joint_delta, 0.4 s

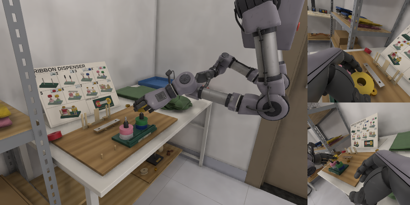R joints -26 -4 138 57 -84 8, 271 -42 175, -30 82 -50, 94 34 0, 29, tips 15 25 125, 22 69 126, 5 69 125, -13 70 122, -33 70 109. L joints -25 -2 120 -41 -50 109, 398 340 136, 73 -13 -67, -18 -98 -1, 52, tips 15 -13 124, 23 -80 125, 5 -80 126, -12 -42 56, -28 -40 51. Torso joints 522. Base. Camera -67 932 437, 52 -77 -35, -82 -57 3

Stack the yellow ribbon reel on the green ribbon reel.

R500501500500500501500t500500500i500500500m500499500r500500500l500500500 L497506440465540555485t501487499i500507499m500507499r500500500l500500501 B500500500
